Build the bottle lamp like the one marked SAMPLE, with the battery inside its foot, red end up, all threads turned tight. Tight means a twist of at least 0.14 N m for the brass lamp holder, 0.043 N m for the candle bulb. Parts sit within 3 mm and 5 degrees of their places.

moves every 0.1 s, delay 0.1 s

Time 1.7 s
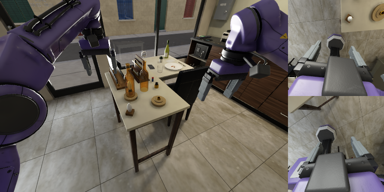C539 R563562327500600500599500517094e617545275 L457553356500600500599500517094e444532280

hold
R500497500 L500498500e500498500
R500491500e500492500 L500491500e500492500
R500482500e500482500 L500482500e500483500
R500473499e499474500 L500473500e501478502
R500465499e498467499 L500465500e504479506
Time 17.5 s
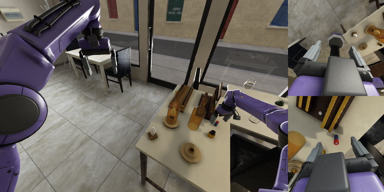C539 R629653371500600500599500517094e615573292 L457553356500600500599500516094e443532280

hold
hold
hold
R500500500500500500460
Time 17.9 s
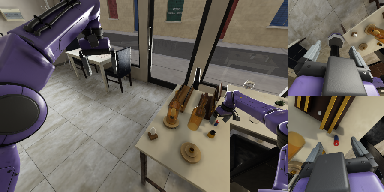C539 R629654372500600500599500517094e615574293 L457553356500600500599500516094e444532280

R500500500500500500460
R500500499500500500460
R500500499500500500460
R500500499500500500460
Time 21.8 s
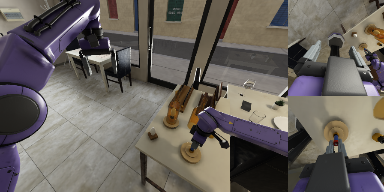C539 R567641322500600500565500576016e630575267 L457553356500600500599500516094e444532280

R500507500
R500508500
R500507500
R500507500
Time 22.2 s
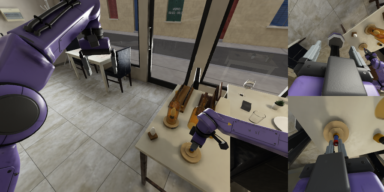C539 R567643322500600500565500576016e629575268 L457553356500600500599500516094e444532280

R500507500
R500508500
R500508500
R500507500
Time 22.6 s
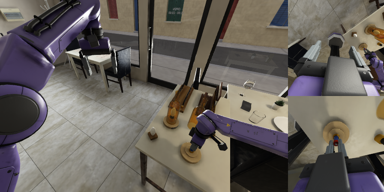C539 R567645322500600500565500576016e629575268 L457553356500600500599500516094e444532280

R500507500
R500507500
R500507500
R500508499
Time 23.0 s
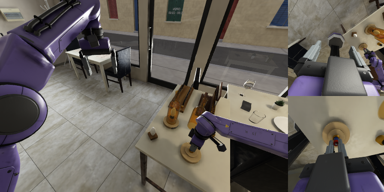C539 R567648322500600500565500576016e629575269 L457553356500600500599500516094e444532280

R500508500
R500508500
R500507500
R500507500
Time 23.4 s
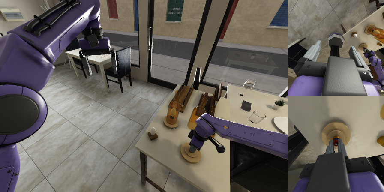C539 R567650322500600500565500576016e629574269 L457553356500600500599500516094e444532280

R499507499
hold
hold
R500500500
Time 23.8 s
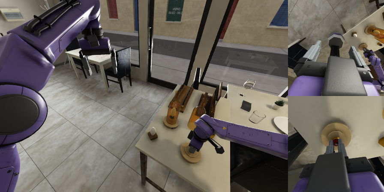C539 R567652322500600500565500576016e629574270 L457553356500600500599500516094e444532280

hold
hold
hold
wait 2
R500500500500500500512
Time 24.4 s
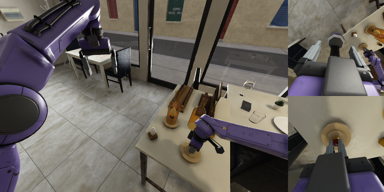C539 R567652322500600500565500576016e629574270 L457553356500600500599500516094e444532280

R500498500500498500540
R500488500500489500540
R503476500500476500540
R512468499500460500538
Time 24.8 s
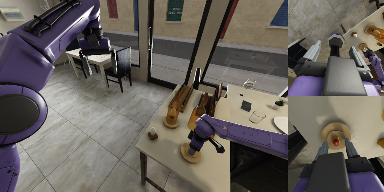C539 R567651322500600500561500579071e629574270 L457553356500600500599500516094e444532280

R524466499500448500500
R541472499500441500500
R555479499500438500500
R565486503500436500500
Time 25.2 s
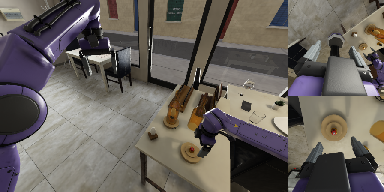C539 R575641322500600500513500599094e631581262 L457553356500600500599500516094e444532280

R569490509500436499500
R566493522500436499500
R560496535500436498500
R550498549500435499500
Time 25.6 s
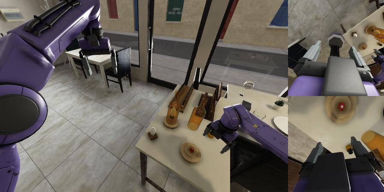C539 R594638326499600500449499586094e632591251 L457553356500600500599500516094e443532280

R541501558500435499500
R533507559501435499500
R526514554501437499500
R518522539502444499500
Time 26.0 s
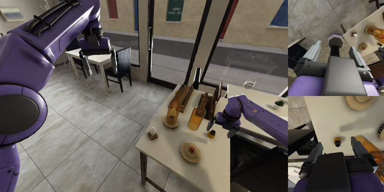C539 R607638342499600499406499534094e631581260 L457553356500600500599500516094e443532280

R511528525502453499500
R505524513501469500500
R502515506501483500500
R501506502
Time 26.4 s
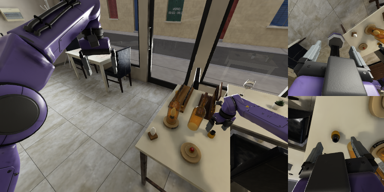C539 R610646350500600500401500487094e629575270 L457553356500600500599500516094e444532280

hold
hold
R500500500
R500501500
R500508500
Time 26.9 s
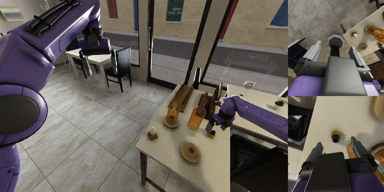C539 R610647350500600500401500484094e629575270 L457553356500600500599500516094e444532280

R500515500
R500521500
R500524501
R500526501
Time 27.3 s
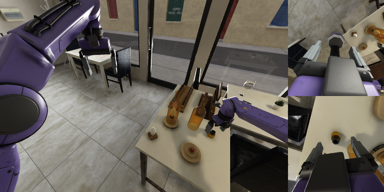C539 R610650351500600500401500484094e628575271 L457553356500600500599500516094e444532280

R500527501
R500526501
R500523501
R500517500
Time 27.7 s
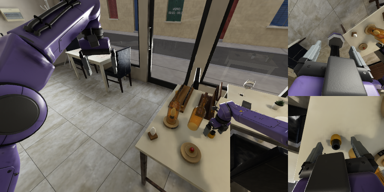C539 R610658351500600500401500484094e627574274 L457553356500600500599500516094e444532280

hold
hold
hold
hold
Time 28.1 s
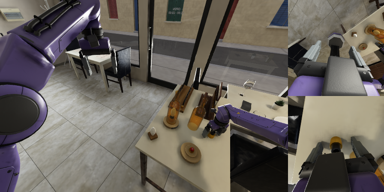C539 R610662351500600500401500484094e626575275 L457553356500600500599500516094e444532280

R500500499500500500460
R501500499500500500460
R501500499500500499460
R500500500500500499460
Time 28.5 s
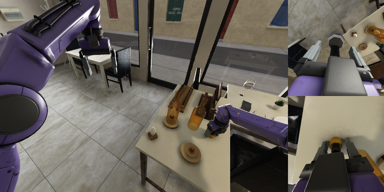C539 R610662351500600500401500484054e627575275 L457553356500600500599500516094e444532280

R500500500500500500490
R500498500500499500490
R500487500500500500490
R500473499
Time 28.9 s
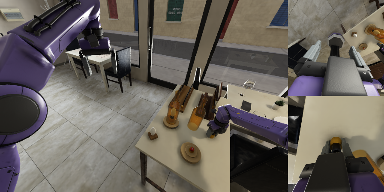C539 R610662351500600500401500484037e627575275 L457553356500600500599500516094e444532280

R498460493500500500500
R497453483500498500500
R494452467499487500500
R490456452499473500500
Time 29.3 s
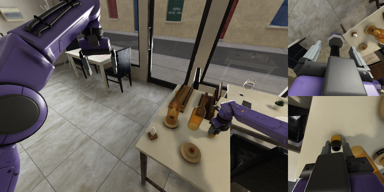C539 R610653349500600501401500483038e629575270 L457553356500600500599500516094e444532280

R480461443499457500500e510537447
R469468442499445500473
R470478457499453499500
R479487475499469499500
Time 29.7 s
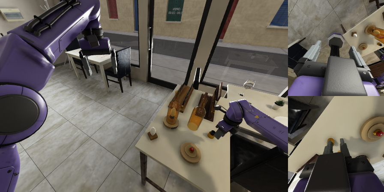C539 R605640335500600501413500450022e632586255 L457553356500600500599500516094e443532280

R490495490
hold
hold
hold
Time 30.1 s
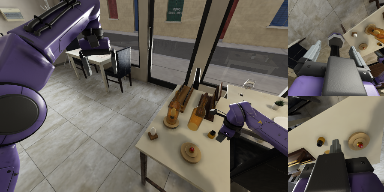C539 R601637328501600500429501429000e633588251 L457553356500600500599500516094e444532280

hold
R500500501500502500540
R505505512500512500540
R511511525500525500540
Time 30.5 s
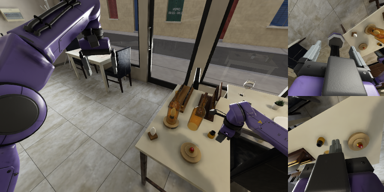C539 R600637328500600500430500429016e633588251 L457553356500600500599500516094e444532280

R518518541500537500540
R523522551500543500538
R523522552501545500500
R521519546501542500500
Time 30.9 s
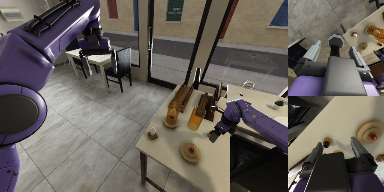C539 R604642338500600499412500453094e632583259 L457553356500600500599500516094e443532280

R514512531501531500500
R508506517
hold
hold
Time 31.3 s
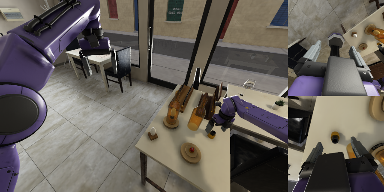C539 R610647349500600499401500488094e629575269 L457553356500600500599500516094e444532279

hold
hold
R500508501
R500515501
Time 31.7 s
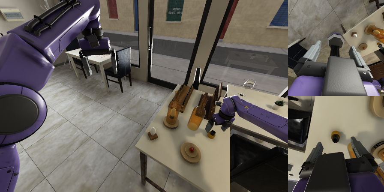C539 R610647350500600500400500490094e629575270 L457553356500600500599500516094e443532280

R501522501
R501525501
R501526500
R501526500
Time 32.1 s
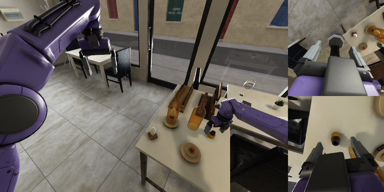C539 R610653350500600500400500490094e628575272 L457553356500600500599500516094e443532280

R500526500
R500524501501500500500
R500517501
R500510500
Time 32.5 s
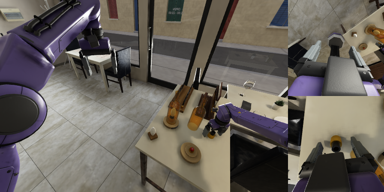C539 R610661350500600500400500490094e627575274 L457553356500600500599500516094e443532280

hold
hold
hold
hold
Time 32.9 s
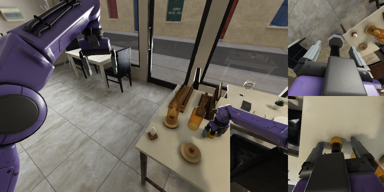C539 R610663350500600500400500490094e627575275 L457553356500600500599500516094e443532280

R500500500500500499460
R500500500500500499460
R500500500500500500460
R500499499500500500460
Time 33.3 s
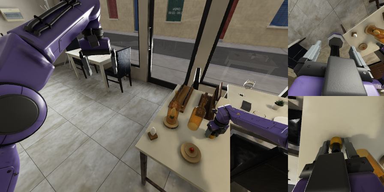C539 R610663350501600500400501490040e627575275 L457553356500600500599500516094e443532280

R500499499500500500490
R500498499500500500490
R500489500500500500490
R499477499
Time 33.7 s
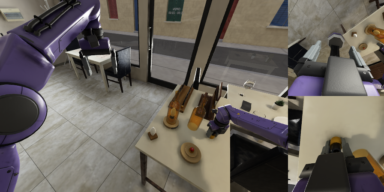C539 R610662350500600500400500490037e627575274 L457553356500600500599500516094e443532280

R498466496
R495459490500499500500
R490460478499494500500
R484463466499486500500
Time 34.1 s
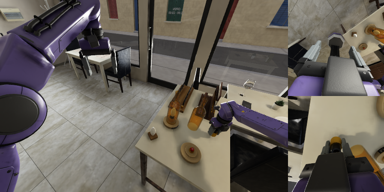C539 R610653349500600501401500490037e628575271 L457553356500600500599500516094e443532279

R479467454499470500500
R474470447499455500500
R468473447499443500500
R460477450499438500500
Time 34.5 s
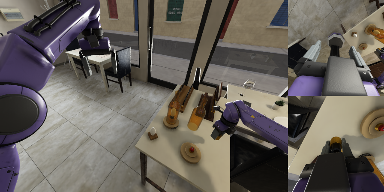C539 R604643336500600501408500460037e632584258 L456553356500600500599500516094e443532280

R451483460499435500500
R442488471499435500500
R436494482499434500500
R434499492499434500500
